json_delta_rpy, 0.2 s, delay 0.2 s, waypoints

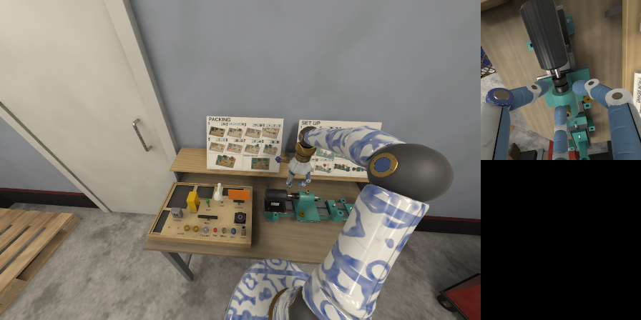R 517 -56 241, 0 0 -100, 70 -71 0, 36, tips 0 -26 147, 22 13 147, -23 13 147. Base. Head 4 42. Camera 24 157 812, 74 5 -67, 7 -100 0

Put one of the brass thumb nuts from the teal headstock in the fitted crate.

{"arm": {"position": {"x": 31.5, "y": -82.3, "z": 0.5}, "rotation": {"roll": -0.1, "pitch": -0.5, "yaw": -30.3}, "index": {"index_x": -0.1, "index_y": 0.0, "index_z": 0.1}, "middle": {"middle_x": -0.1, "middle_y": 0.0, "middle_z": -0.1}}, "base": {"forward": -0.1, "left": 0.0, "turn_left": 0.0}, "head": {"pan": -0.2, "tilt": 0.0}}
